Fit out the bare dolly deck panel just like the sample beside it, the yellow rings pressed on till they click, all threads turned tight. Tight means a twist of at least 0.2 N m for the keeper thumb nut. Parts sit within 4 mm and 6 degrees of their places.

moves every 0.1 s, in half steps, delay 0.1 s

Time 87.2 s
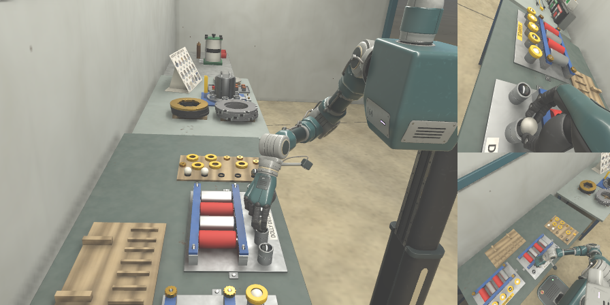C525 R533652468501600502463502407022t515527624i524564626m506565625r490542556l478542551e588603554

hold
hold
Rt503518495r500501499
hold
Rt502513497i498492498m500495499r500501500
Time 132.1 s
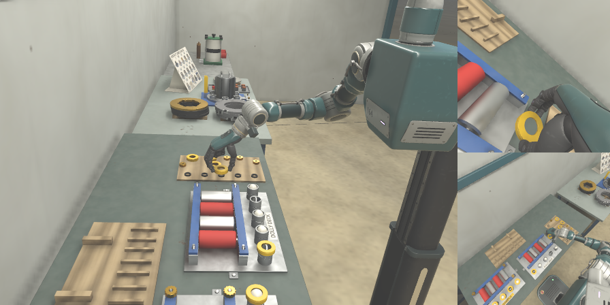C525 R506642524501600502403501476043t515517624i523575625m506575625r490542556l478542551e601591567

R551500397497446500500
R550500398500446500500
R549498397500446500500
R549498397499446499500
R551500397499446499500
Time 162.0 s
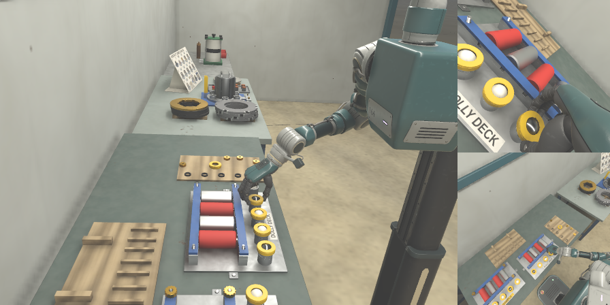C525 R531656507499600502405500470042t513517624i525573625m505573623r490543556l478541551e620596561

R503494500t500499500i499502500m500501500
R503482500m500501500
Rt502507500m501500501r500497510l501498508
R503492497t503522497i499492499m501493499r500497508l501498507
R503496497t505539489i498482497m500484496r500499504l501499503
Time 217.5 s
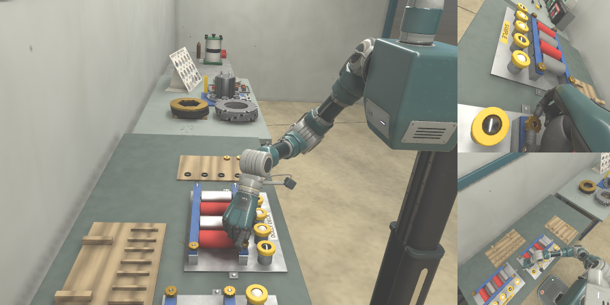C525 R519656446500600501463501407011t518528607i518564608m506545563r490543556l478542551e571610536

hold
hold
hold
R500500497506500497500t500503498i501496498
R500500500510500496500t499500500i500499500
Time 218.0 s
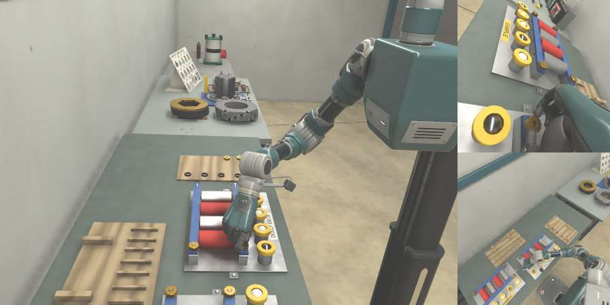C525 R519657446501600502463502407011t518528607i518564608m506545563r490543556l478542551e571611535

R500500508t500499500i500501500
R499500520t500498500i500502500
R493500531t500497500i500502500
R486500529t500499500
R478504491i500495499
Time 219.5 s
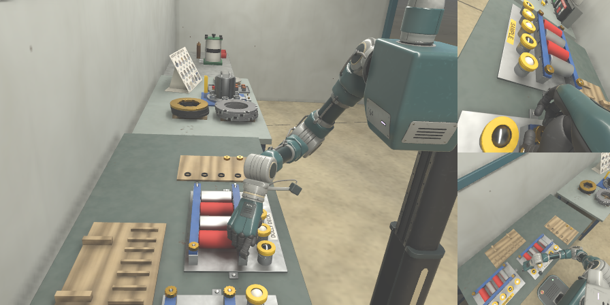C525 R523657446502600505464506407013t520528605i517568608m506544570r490541562l479540556e573611535

R487500515t497499501m500500503r500500502l500500502
R469500502l500500502
R460500510i499499500r500500502
R462500524
R475502526501500499500i499495498
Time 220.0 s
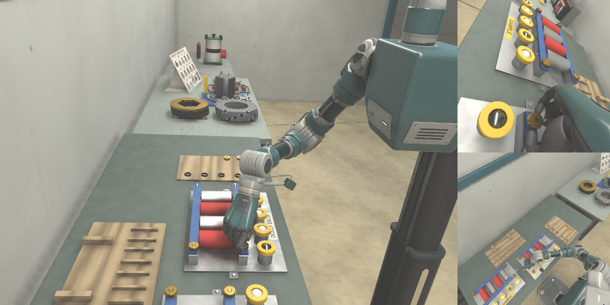C525 R518657450502600505464505407016t518527606i517572609m506544572r490540565l478540558e570610537

R479502487i500494498
R481502444i500495499
R497500450i500499500m500500501l501499501
R519500485i500501500r500500501
R535500497
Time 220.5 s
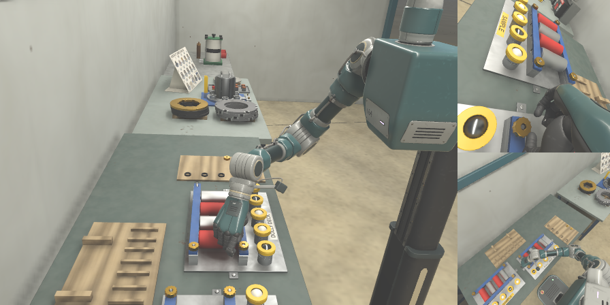C525 R514658445502600506464506407014t514526606i517566607m506544573r490540565l479539559e567611531

R541500489
R538500473t507501500
R531500468t508502499
R527498502
R525498547t502503498
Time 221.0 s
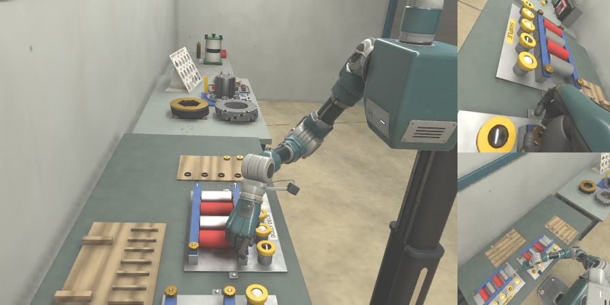C525 R522657443502600506464506407014t520526607i517567607m506544573r490540566l479539559e570612532

R508498547t499500499m500500501
R485500517t498500500
R469502499t497499500i500499500
R460500507i499500501
R457498524
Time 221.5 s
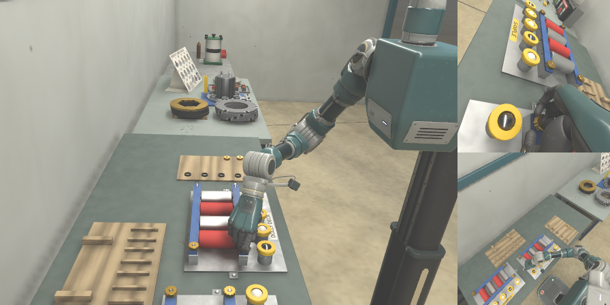C525 R519657448502600505465506407016t517526606i517572609m506544574r490540566l479539559e570610536

R465504530
R475504491i500494499
R480502447i500496499
R499500449i500499500
R519498482
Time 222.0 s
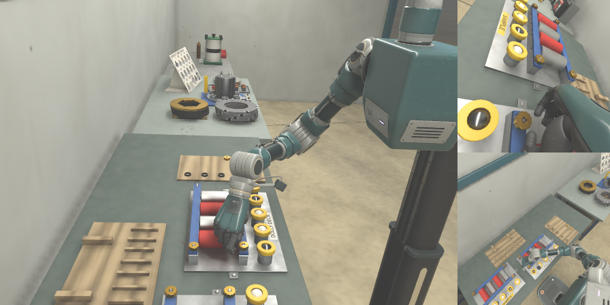C525 R514658445502600506464506407015t514525606i517567608m506544574r490540566l479539559e566610531

R535498497t502501500
R540500490
R539500474t507501500i500501500
R532502467t508502499
R527500502t506504498
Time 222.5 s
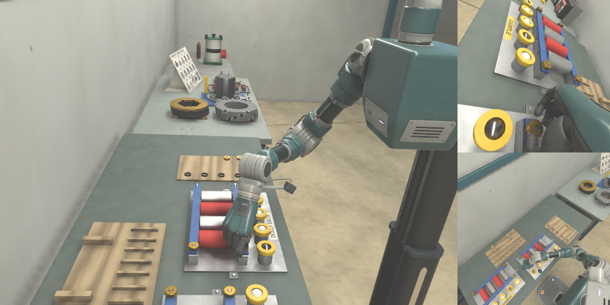C525 R521658443502600505464506407016t518524607i517568608m506544574r490540566l479539559e569612531

R523498547
R507498548t499501500
R487500515t497499500
R469502502i500498499
R462500509t498499500
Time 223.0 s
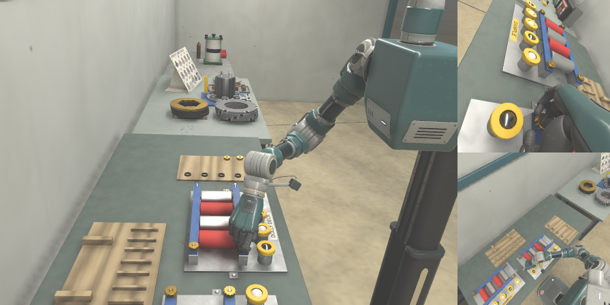C525 R521657448502600505465506406016t518526606i518571609m506544574r490540566l479539559e571610536

R461500526
R475502532i499495498
R491500525i500493498
hold
Ri500499500
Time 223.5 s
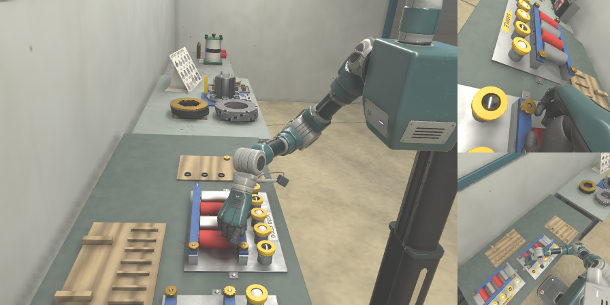C525 R516657454502600505464506407014t517526606i517566607m506544574r490540566l479539559e570608539

hold
R499500490i500501500
R488502461
R481504436
R496502452
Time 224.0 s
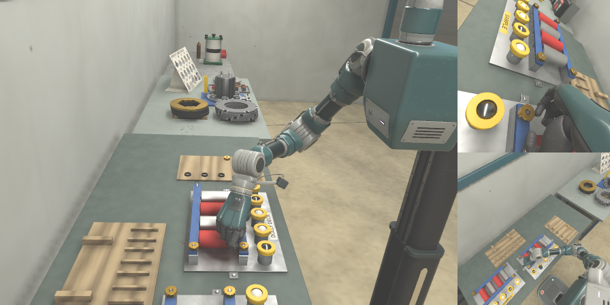C525 R514658446503600505464506407014t517526606i517567607m506544574r490540566l479539559e566610532

R517498486
R537498498t502501500
R543498490t505501500
R539500474t508501500
R534502469t509502498
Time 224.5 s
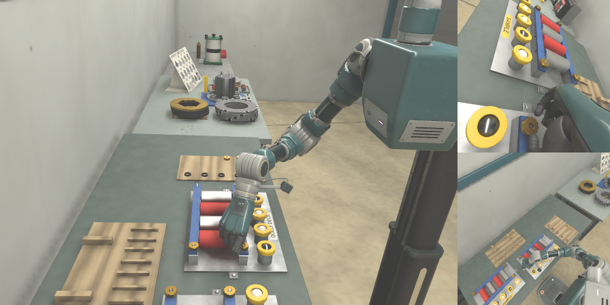C525 R521658444502600505464506407017t518523608i517567607m506544574r490540566l479539559e569611532

R528498504t506504497
R524498549t502503498
R507500548t498501500
R485500517t497500501
R469500502t497499501
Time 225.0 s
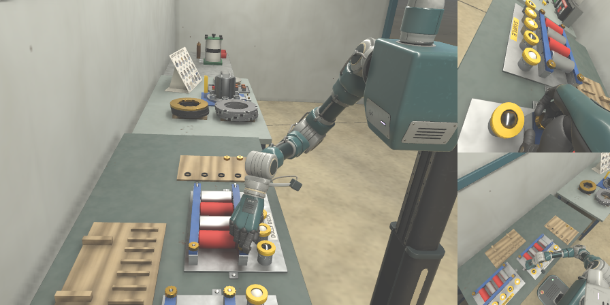C525 R523658448503600505465506406013t518527606i518567607m506544574r490540566l479539559e572610537

R460500507i499500501
R457500524
R469504529
R475504491i500494499
R480502447i500496499
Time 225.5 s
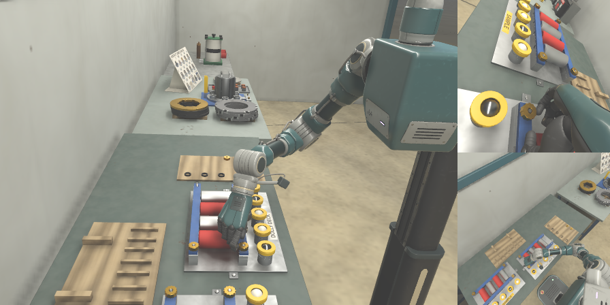C525 R514658449503600505464506407014t517526607i517567608m506544574r490540566l479539559e568609536

R499500449i500499500
R519498482i500501500
R535498497
R540500490t504501499
R539500474t507501499
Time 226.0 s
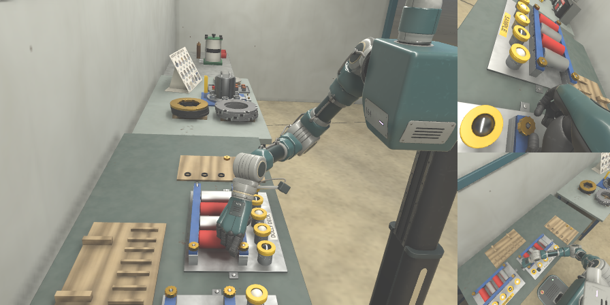C525 R517658446502600506464506407016t512525608i517568608m506544574r490540566l479539559e568611533

R534502469t507502498
R527498502t505504498
R523498547t502503498
R507498548t499501500
R487500515t498499501
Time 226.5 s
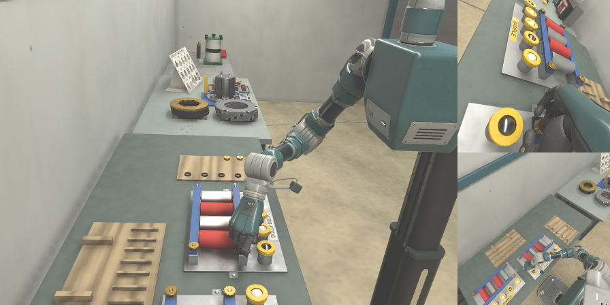C525 R524658449503600505465506407014t519527606i518569608m506544574r490540566l479539559e572610537

R469500502
R460500507i499499499
R460500524t499500500
R474502527i499495498
R478502488i500494498
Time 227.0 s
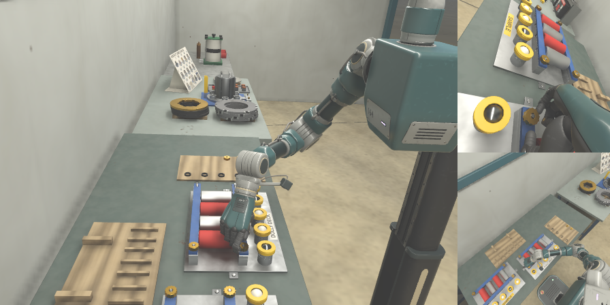C525 R516658452503600506464506407015t517526607i517568608m506544574r490540566l479539559e569608538

R481500444i500495499
R496500449i500499500
R515498483i500501501
R527500502
R527500502t504501499
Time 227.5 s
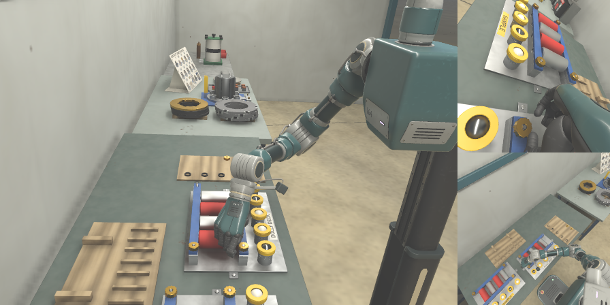C525 R515658445502600506464506407014t513527606i517567608m506544574r490540566l479539559e567610532

Rt506500500
hold
Rt506501499
hold
Rt505502498
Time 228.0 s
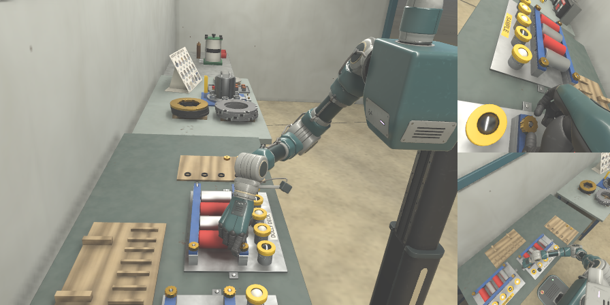C525 R517658446502600506464506407016t517525607i517567608m506544574r490540566l479539559e567610533

Rt504503498
R513500488
R522498482
R525498471t502504498
R521500467t501505498
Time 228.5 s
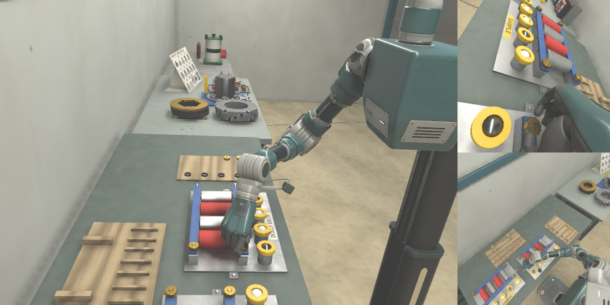C525 R520658444503600505464506407016t521524607i517567608m506544574r490540566l479539559e569611532

R521498502t499505498
R527498552t498503499
R514498553t498499501
R492498518t498498502
R479500495t498497501
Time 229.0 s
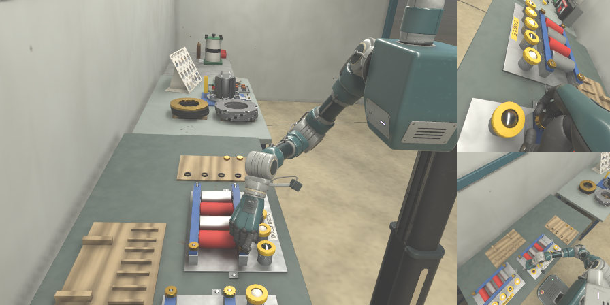C525 R524658449503600505465506407013t519528606i518568608m506544574r490540566l479539559e572610537

R475500494i499499499
R477498499t499499500
hold
R490500507
Ri499496499
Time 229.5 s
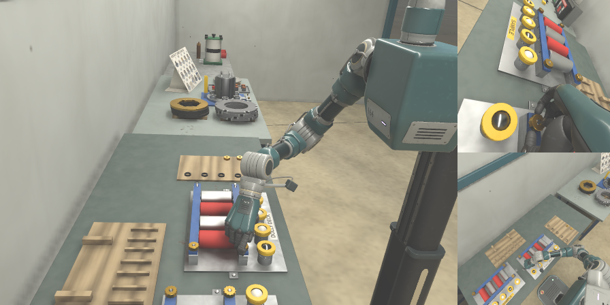C525 R520658448502600505465506407016t517526606i517571609m506544574r490540566l479539559e570610536

Ri499495498
R493502507i500494498
R484500512i500493498
R480500522i500492498
R484500526
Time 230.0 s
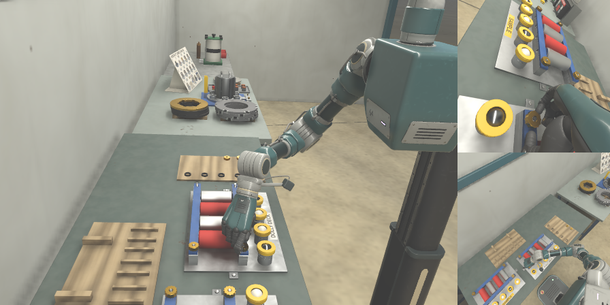C525 R518658450502600505464506407017t517526606i517571609m506544574r490540566l479539559e569609537

R482502495i501491497
R479504451i501492497
R490502446i500498499
R512500478i499503501
R524500499i499505502
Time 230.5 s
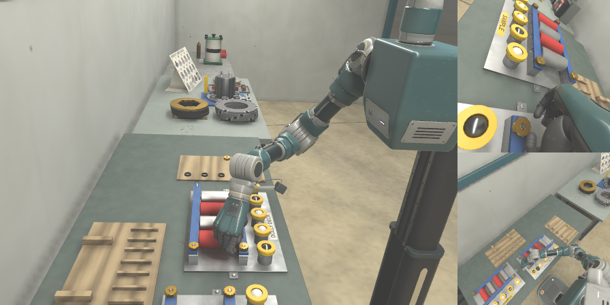C525 R515658445502600506464506407013t514526607i518565607m506544574r490540566l479539559e566610532

R525500501t503501499
R521498496t505500500
Rt507500500
Rt509500500
R514500495t510500500
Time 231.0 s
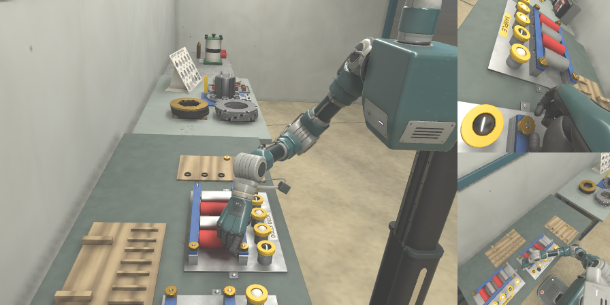C525 R516658446502600506464506407014t512527606i517568608m506544574r490540566l479539559e567610533

Rt511498500i500502500
R513500502t512498500
R514498509t512498499i500501500
R517498506t510499499
R513500496t503500499
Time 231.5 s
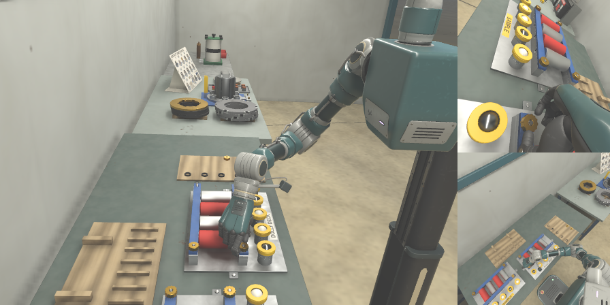C525 R518658447502600505464506407017t524525606i517569608m506544574r490540566l479539559e568610535

R509502495t495500501
Rt493500501
hold
Rt497500500
hold
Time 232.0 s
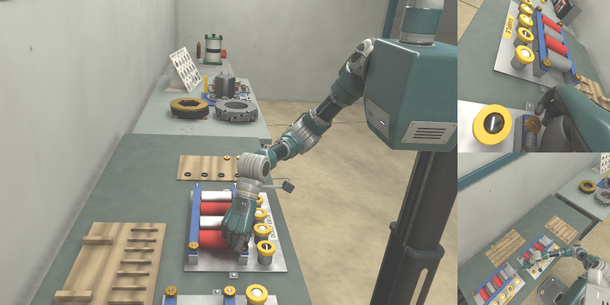C525 R519658447502600505464506407017t517525607i517569608m506544574r490540566l479539559e569610534

hold
R503500497t500505500i500495500
hold
Ri501495500
R503500497500502500500t500498500i500499500
R503500497500512500500t501510495i502489494m500500498r500500499l500500499e516510493
R503500497500524500500t502522489i504479487m500500497r500500497l500500498
